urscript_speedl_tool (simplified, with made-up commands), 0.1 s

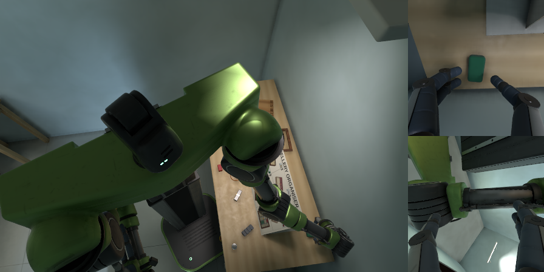R -295 762 48, -30 -64 71, -25 77 59, 126, tips 0 -75 146, 12 74 147, -12 74 147. L 511 1317 131, 0 100 0, 1 0 100, 52, tips 0 35 145, 12 -34 147, -12 -34 147. Base. Camera 2184, -4 88 47, 100 4 0

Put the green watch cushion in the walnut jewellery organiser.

right: speedl(in_tool([-0.003, -0.001, -0.002, 0.00, 0.00, 0.00]), a=5)
right: rq_move(0)
right: set_thumb([0.000, 0.000, 0.000])
right: set_index([0.000, 0.000, 0.000])
right: set_middle([0.000, 0.000, 0.000])
left: speedl(in_tool([0.000, 0.000, 0.000, 0.00, 0.00, 0.00]), a=5)
left: rq_move(150)
left: set_thumb([0.000, 0.000, 0.000])
left: set_index([0.000, 0.000, 0.000])
left: set_middle([0.000, 0.000, 0.000])
set_base([0.000, 0.000, 0.00])
